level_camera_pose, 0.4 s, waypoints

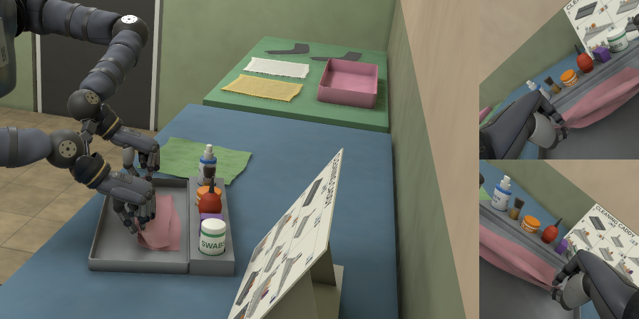R -136 614 1135, 23 97 6, 97 -23 8, 1, tips 14 29 124, 18 45 123, 6 45 63, -10 43 56, -22 41 51. L -154 614 1348, 24 97 -3, -97 23 -8, 0, tips 16 -31 124, 18 -46 124, 6 -45 63, -10 -43 56, -22 -42 51. Base. Camera 669, 3 37 93, 100 -9 0
R466653534523597506597477508001t500500500i500500500m500500500r500500500l500500500 L462653587524597497403523492000t500500500i500500500m500500500r500500500l500500500 B500500500

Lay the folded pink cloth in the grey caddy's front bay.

R460660533534594508593465508001t503512497i501491496 L456660587535594497407535492000t500489497i501510496
